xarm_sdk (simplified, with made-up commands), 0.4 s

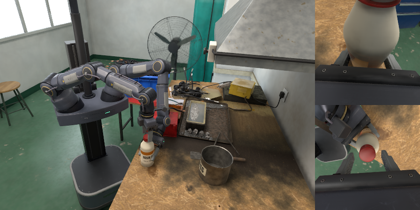R 578 135 945, -1 -1 -100, 99 -11 -1, 64. L 581 130 807, 45 -74 -50, -85 -53 0, 70. Camera 1280 -247 1592, -73 46 -51, 52 85 2
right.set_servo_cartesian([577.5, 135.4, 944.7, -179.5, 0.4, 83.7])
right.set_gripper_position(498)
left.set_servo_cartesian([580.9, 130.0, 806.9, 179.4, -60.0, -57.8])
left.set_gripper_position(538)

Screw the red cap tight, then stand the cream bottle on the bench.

right.set_servo_cartesian([562.3, 112.6, 990.0, -183.1, -5.9, 83.8])
right.set_gripper_position(537)
left.set_servo_cartesian([580.8, 129.9, 806.9, 179.3, -60.0, -57.8])
left.set_gripper_position(464)
